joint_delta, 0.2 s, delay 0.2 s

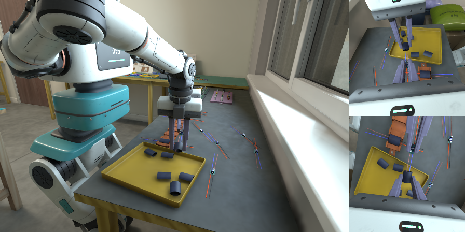R joints 109 27 -115 108 -76 64 -25, 406 -68 69, -2 10 -99, 98 17 0, 30. L joints 82 55 -95 125 -90 40 -14, 390 31 91, 12 -69 -72, -98 -17 0, 10. Torso joints 280. Base. Camera 545 -613 378, -26 90 -34, 96 29 3

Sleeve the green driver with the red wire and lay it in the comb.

R497466513490504500526497 L493458497489456494551498 B500500500
